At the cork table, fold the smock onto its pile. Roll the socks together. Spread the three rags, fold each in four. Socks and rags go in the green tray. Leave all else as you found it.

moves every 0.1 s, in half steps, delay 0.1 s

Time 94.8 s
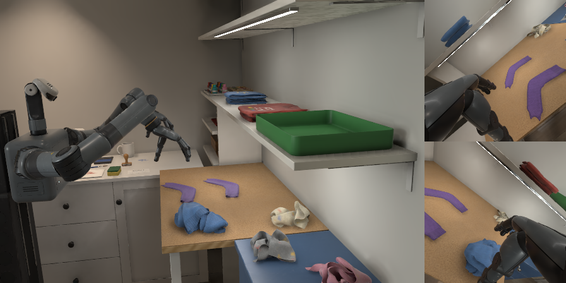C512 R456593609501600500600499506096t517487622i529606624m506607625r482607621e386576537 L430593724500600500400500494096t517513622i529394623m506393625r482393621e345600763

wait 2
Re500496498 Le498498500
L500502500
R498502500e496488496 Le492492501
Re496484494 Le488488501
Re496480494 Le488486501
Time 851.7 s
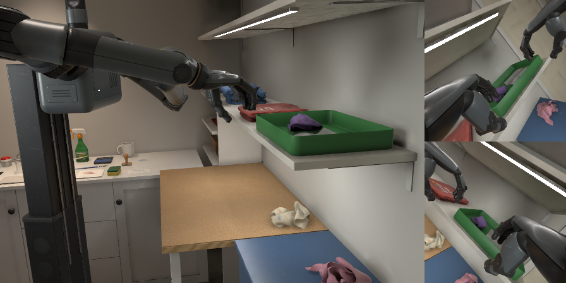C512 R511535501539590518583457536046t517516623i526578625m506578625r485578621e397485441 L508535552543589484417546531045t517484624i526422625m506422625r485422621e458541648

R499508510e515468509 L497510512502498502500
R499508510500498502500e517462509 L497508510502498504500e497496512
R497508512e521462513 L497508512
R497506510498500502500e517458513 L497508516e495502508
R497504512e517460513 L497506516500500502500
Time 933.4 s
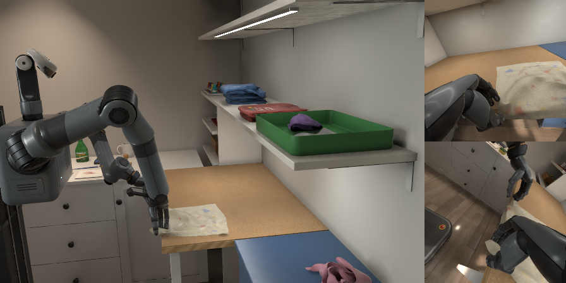C512 R441650575501598480498520598027t517525623i525568625m506568624r485569621e433530508 L436648630527588461413505450026t517475624i525432625m506432625r485432621e352561694

R500498500t500494500i501506500m500506500r499506500 L498498500t500505500i501495500m500494500r500495500
R500494498t500491500i501509500m500509500r499509500 L498494502t500509500i501491500m500491500r499491500
R498488496504500500500 L494490506
R496484494506500500500t500496500 L491486507
R497480492506500500500r500501500 L492482505
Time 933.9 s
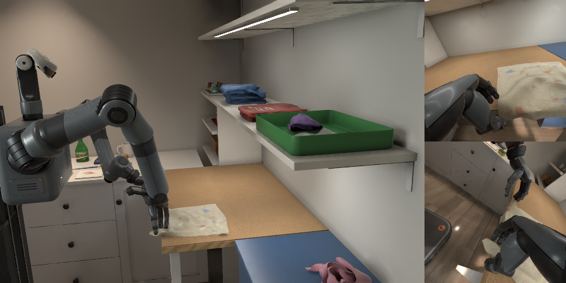C512 R441649575500598481498519598043t517517623i526576625m506577624r485577621e433529506 L435646631527588461414505450042t517482624i526424625m506424625r485423621e353557694

R499476490508500501500 L493480508
R501474490510502501500 L495476510502502500500
R499474488512506501500 L497474508506506500500
R501474488512508501500 L502474506510508501500
R501474488510512501500 L502476504512510503500e494476496
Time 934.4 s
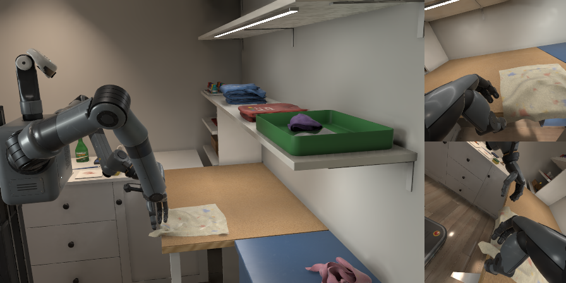C512 R441643573500599489500511599044t517517623i526577625m506577624r485577621e430529495 L433641633526589463412506452044t517483624i526423625m506423625r485423621e348552693

R501478490508514501500 L502480506514512503500e502468494
R501484492506512498500 L502484504512512503500e504472494
R500488494506508498500 L500488502510508503500e506478494
R500490496506508500500 L500490502508506503500e506480494
R498492496504508500500 L502490502508508503500e502484496
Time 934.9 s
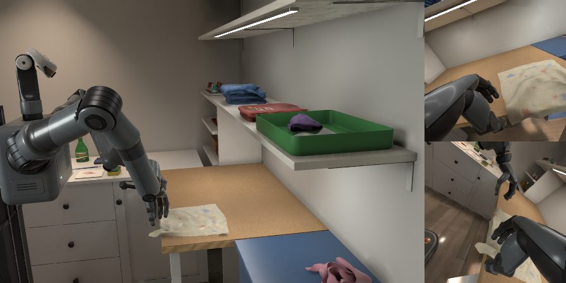C512 R441637570500600497510503599044t517517623i526577625m506577624r485577621e427528485 L433636634521593470408508461044t517483624i526423625m506423625r485423621e348545692

R500492496502506500500 L502494502506508502500e502490496
R500494498502504500500 L502498502504504500500
hold
R500500500 L500500500
hold
hold
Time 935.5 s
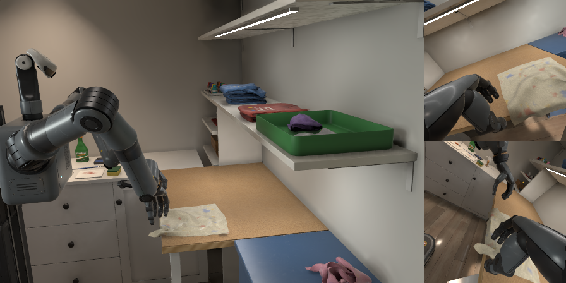C512 R441636570499600500515501599044t517517623i526577625m506577624r485577621e425528482 L434635635519595474406509466044t517483624i526423625m506423625r485423621e349542691

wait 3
R502500506502500498500
R507500519504500494500
R514500533507500490500
R519498549509502489500
R522494564513504485500
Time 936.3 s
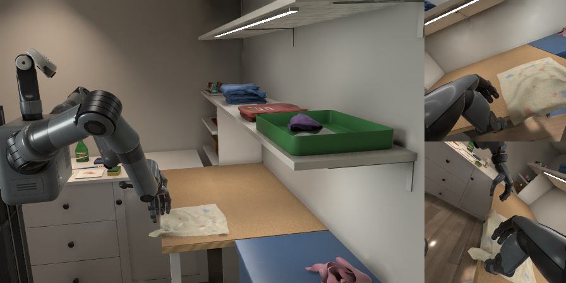C512 R443636574503600502515497599044t517517623i526577625m506577624r485577621e427531483 L434635635519595474406509466044t517483624i526423625m506423625r485423621e349542691

R525490576517508481500e525550514
R528484584521510481500e525564510
R532478588523514482500e525574514
R536470589525522482500e523580516
R542462585525528482500e519590513
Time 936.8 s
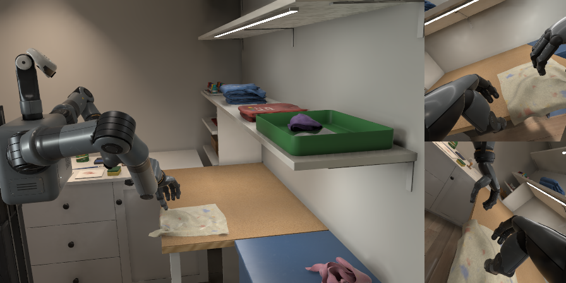C512 R452631598521596519523476594044t517517623i526577625m506577624r485577621e434544488 L434635635519595474406509466044t517483624i526423625m506423625r485423621e349542691

R549456573525534486500e511602513 Le496504500
R557454552523540490500e503608510
R564458528518546495500e495610510
R570466505514552503500e487610511
R572480479509554509500e479606511
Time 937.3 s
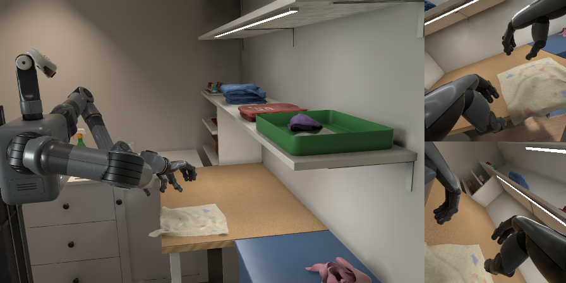C512 R468619613537589525552457574044t517517623i526577625m506577624r485577621e436569493 L434635635519595473406509466044t517483624i526423625m506423625r485423621e349542691

R569494455505554514500e471600508
R564510436501554522500e466594506
R553526421498552526500e462586505
R542540413496546530500e460578505
R528546412494540532500e460568503
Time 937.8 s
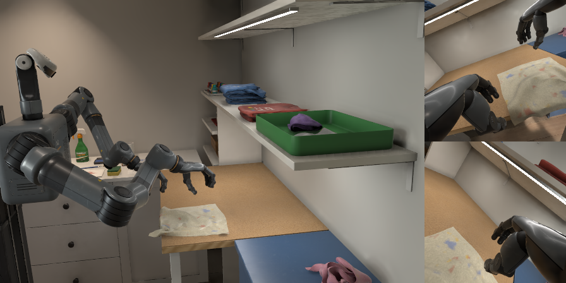C512 R484622596528595510587470539044t517517623i526577625m506577624r485577621e428595495 L434635635519595474406509466044t517483624i526423625m506423625r485423621e349542691

R516548419492534530500e464554506
R507546426492528528500e468544504
R500538440494522524500e474534502
R497528456495516518500e480524503
R498518474495510512500e488514503
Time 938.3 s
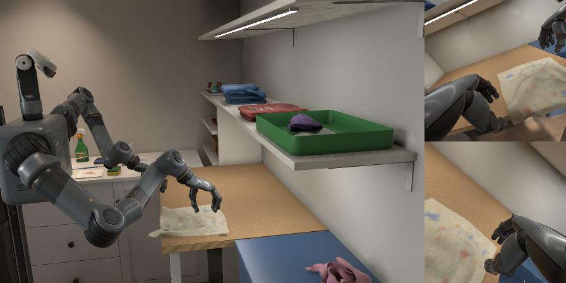C512 R486633578505600502599495515044t517517623i526577625m506577624r485577621e419609495 L434635635519595474406509466044t517483624i526423625m506423625r485423621e349542691

R499508488
hold
hold
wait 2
L504500500504502500500
L510500503508504501500
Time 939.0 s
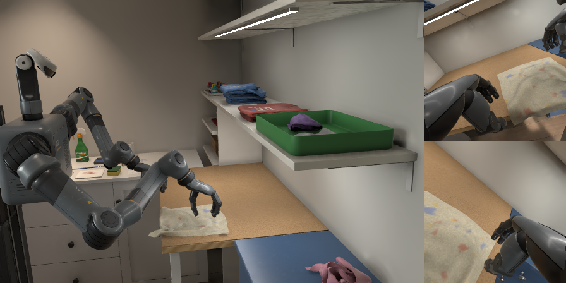C512 R486635574500600500599500511044t517517623i526577625m506577624r485577621e417611496 L434635635519595474406509466044t517483624i526423625m506423625r485423621e349542691

L516500503510506499500e512504503
L520502503514510497500
L526502504516512497500
L534500498518514497500e534508500
L538500495522516497500e538514501
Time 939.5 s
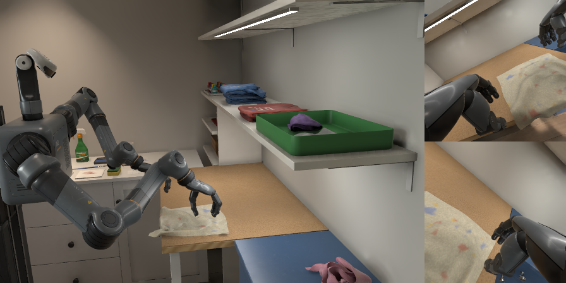C512 R486635574500600500599500511044t517517623i526577625m506577624r485577621e417611496 L438635636518597483404514474044t517483624i526423625m506423625r485423621e354543691

L541500491522516496500e540518501
L545496485522518494500e540526499
L550496477522518496500e546528497
L554494472520518495500e548532495
L555490464519518493500e545546493
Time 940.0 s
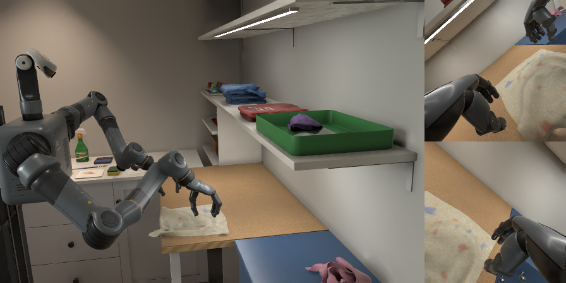C512 R486635574500600500599500511044t517517623i526577625m506577624r485577621e417611496 L450635633520598501402520494044t517483624i526423625m506423625r485423621e366548691

L553490459518516495500e542550495
L551488459514512495500e541556491
Re500500500 L549484461512510495500e533564490
L546482465508508499500e525572488
L544482471506506500500e519576485
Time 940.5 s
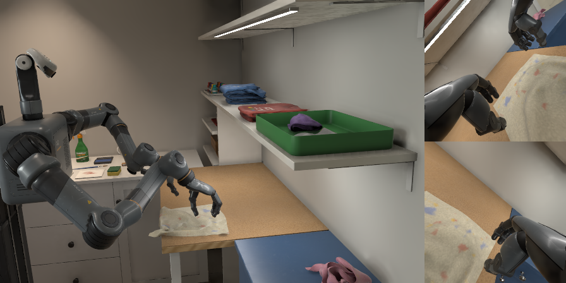C512 R486635574500600500599500511044t517517623i526577625m506577624r485577621e417611496 L465632623525596513404524511044t517483624i526423625m506423625r485423621e377563689

L539482481e513574483
L535484492500500504500e505574482
L530486506498498506500e495576482
L523490518497496508500e491574479
L516496527495494510500e487568479
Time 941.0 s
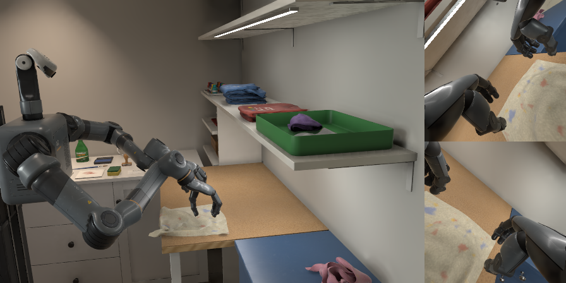C512 R486635574500600500599500511044t517517623i526577625m506577624r485577621e417611496 L475628619522597514403520514044t517483624i526423625m506423625r485423621e380583684

L512502535493494512500e481566479
L505508542493494512500e478562476
L499512546491494511500e475556478
L495516548491494511500e475548480
L491518545493494512500e477542480
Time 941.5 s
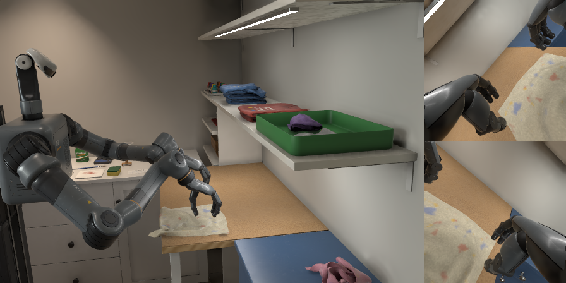C512 R486635574500600500599500511044t517517623i526577625m506577624r485577621e417611496 L478629629511599508401510508044t517483624i526423625m506423625r485423621e374600678

L489518541493494510500e477536482
L488518535493496508500e481528485
L490516529495496508500e485522489
L490512523496498506500e489514491
L493508514e492510495
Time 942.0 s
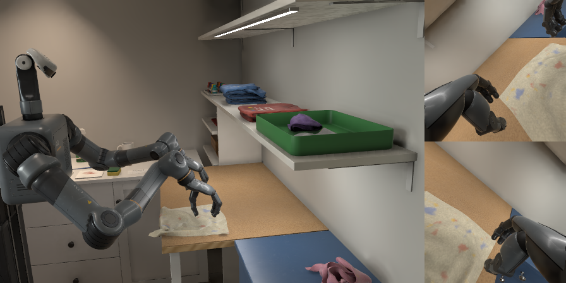C512 R486635574500600500599500511044t517517623i526577625m506577624r485577621e417611496 L475633640501600501400501503044t517483624i526423625m506423625r485423621e369610674

L498502506
L500500500500498500500
hold
hold
R500502500t500499500i500501500m500501500r500501500 L500500496
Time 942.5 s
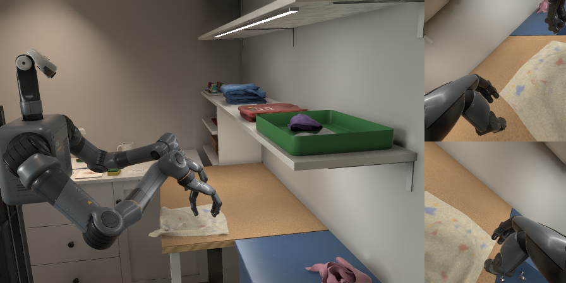C512 R486635574500600500599500511044t517517623i526577625m506577624r485577621e417611496 L474635642500600500400500502044t517483624i526423625m506423625r485423621e368611673

R500504502t500493500i501507500m500507500r499507500 L503502492t500506500i501494500m500494500r500494500
R498508502t500488500i501512500m500512500r499512500 L503506488t500512500i501489500m500489500r499489500
R498508502t500483500i502516500m500516500r499516500 L503508486t500516500i501484500m500484500r499484500
R500510502t500482500i501514500m500517500r499516500 L503510484t500518500i502484500m500483500r499485500
R500510502t500484499i501514500m500517500r499514500 L503510484t500518499i501486500m500482500r499486500
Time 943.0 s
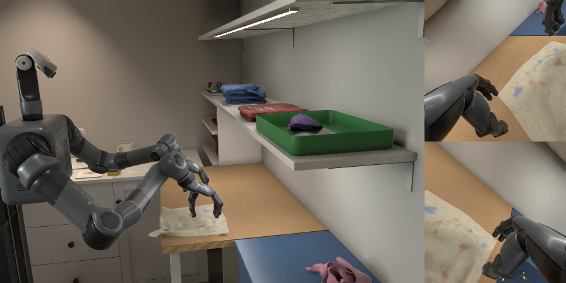C512 R486636574500600500599500511061t517508624i527586625m506586624r484586621e417612496 L474635640500600500400500502059t517491624i527415625m506415625r484415621e369612672

R500512502502500500500t500488498i501510500m500513500r499513500 L505510484t500513498i501490499m500486499r499487500
R500512500i501506499 L505510484i501494499r499491500
R500512500i500504499 L503510484i500495499
R500512500 L503512486m500499500r500498500
R498514502 L503512488
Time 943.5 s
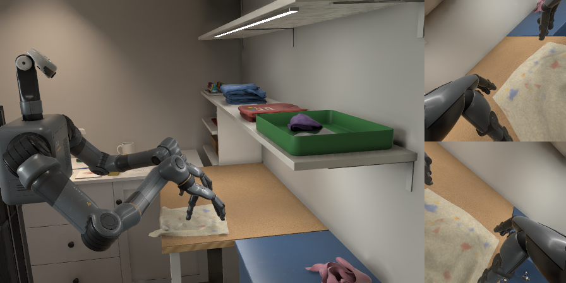C512 R486640575500600500599500511096t517488622i529603625m506607625r482607621e416613496 L476639635500600500400500502096t517512622i529395624m506393624r482394621e370613670

R498514502 L501514488500502502500
R500514502 L501516490
R500516500 L503516490
R500516500 L503516492
R500518500 L501516492
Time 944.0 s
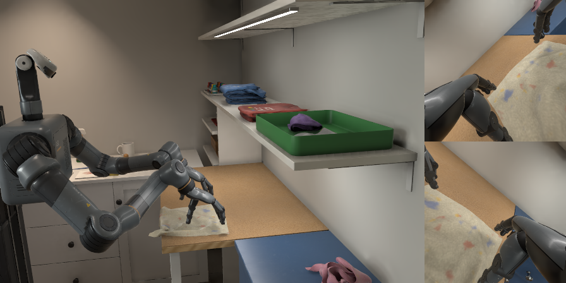C512 R486644575500600500599500511096t517487622i529606623m506607625r482607621e415614496 L476643632499600500400499503096t517512622i529396624m506393624r482393621e371615668

R500518500 L500518494
R500518500 L500518496
R500518502 L500518498
R498518502 L500516498
R498514500 L498514498
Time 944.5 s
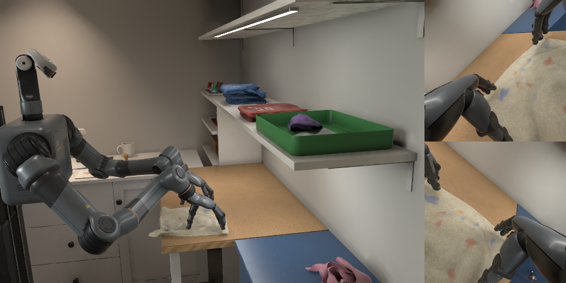C512 R486649575500600500599500511096t517487622i529606623m506607625r482607621e414615496 L477647631499600500400499503096t517512622i529396624m506393624r482393621e371616667

R500508500 L498510498
R500504500 L500506500
hold
hold
hold
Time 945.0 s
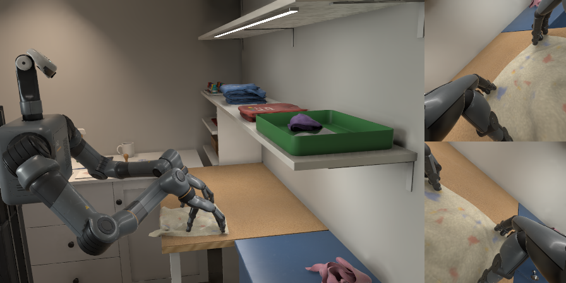C512 R486651575500600500599500511096t517487622i529606623m506607625r482607621e413616496 L477650631499600500400499503096t517512622i529396624m506393624r482393621e370617666

hold
R500502500 L498502500
hold
R500502500 L500504500
L500504500
R500502500 L500504500
R500504500 L500504500
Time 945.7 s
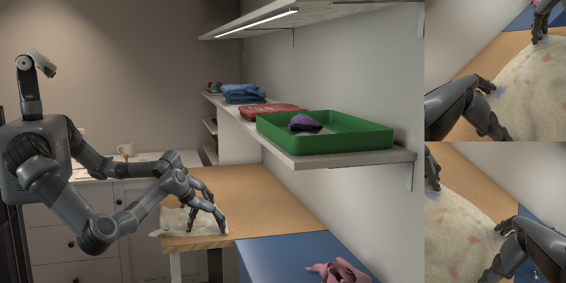C512 R486651575500600500599500511096t517487622i529606623m506607625r482607621e413616496 L476651631499600500400499503096t517512622i529396624m506393624r482393621e370617666

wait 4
L500502500
R500502500 L500504500
hold
R500504500
L500504500m500500501
hold
hold
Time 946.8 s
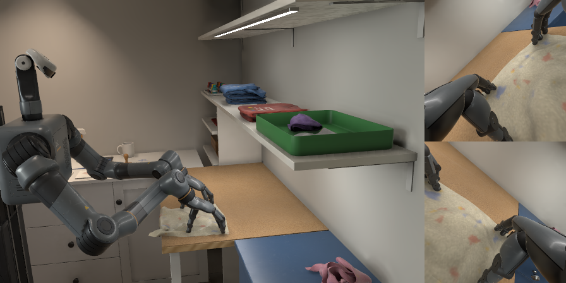C512 R486652575501600500599499511096t517487622i529606623m506607624r482607621e413616496 L476651631500600500400500503096t517512622i529396624m506393625r482393621e369617666

L500506500
hold
hold
Rm500499500
hold
hold
Rm500499501
hold
hold
Lm500501500
Rm500498500
hold
hold
hold
hold
hold
Rm500498501
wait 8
R504504500 L504504500
R510504501 L512506503
R514504499 L516506503
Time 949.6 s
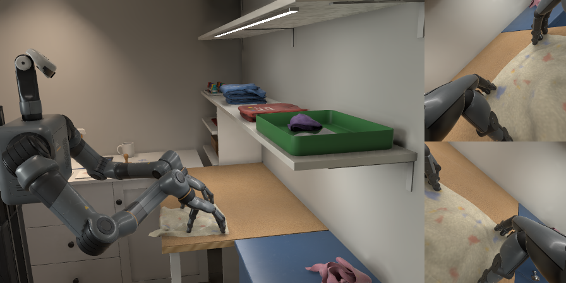C512 R486652576501600500599499511096t516487622i529606623m506607625r482607621e413616496 L477651631501600500400501503096t517512622i529396624m506393625r482393621e369617666

R516504499 L516506505m500498500
R518504499m500503500 L518506507m500495500
R520504499 L520506505
R520504499m500506499 L520506505m500493499
R518504499m500507499 L520506505m500493499
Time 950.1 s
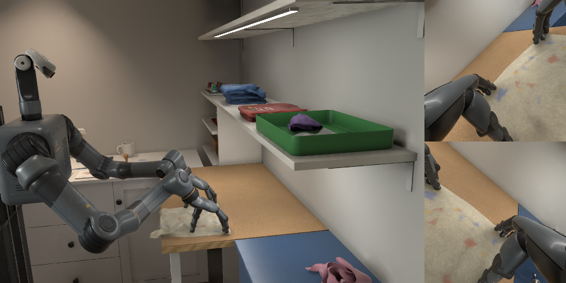C512 R489652576501600500599499511096t517487622i529606623m506602625r482607621e414615498 L481651631500600500400500503096t517512622i529396624m506397625r482393621e373616665

R518504499m500508499 L520506505m500492499
R518504501m500507499 L518506503m500493499
R518502501m500507499 L518506503m500494499
R518502499 L518506505m500494499
R518502499 L520506505
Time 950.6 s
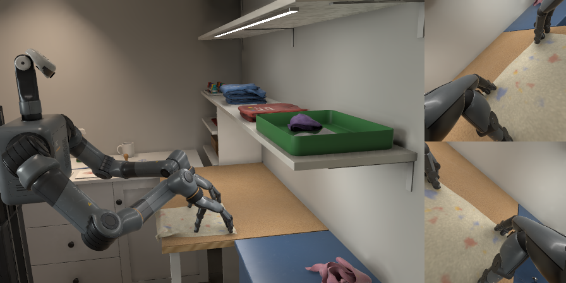C512 R493652575500600500599500511096t517488622i529606623m506609624r482607621e416614499 L485651632500600500400500503096t517512622i529396624m506393624r482393621e376616664

R516502501 L518504505
R516504501m500501500 L516506505
R516504501m500500499 L518506505
R516504499m500500499 L518504505
R516504499m500501500 L520506505
